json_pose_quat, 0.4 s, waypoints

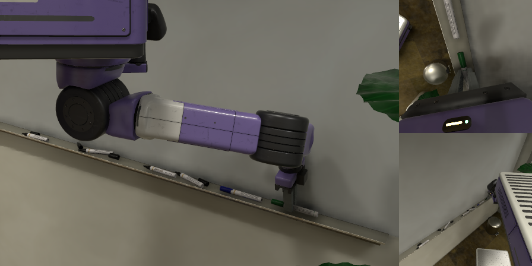R 865 144 882, 22 22 -95, 67 67 31, 15. Camera 256 -986 1548, 26 90 -34, 96 -26 4
{"arm": {"position": [0.865, 0.144, 0.882], "rotation": [0.060, 0.379, 0.912, 0.144], "gripper": 0.015}}

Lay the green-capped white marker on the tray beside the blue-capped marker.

{"arm": {"position": [0.866, 0.146, 0.876], "rotation": [0.062, 0.379, 0.912, 0.144], "gripper": 0.000}}
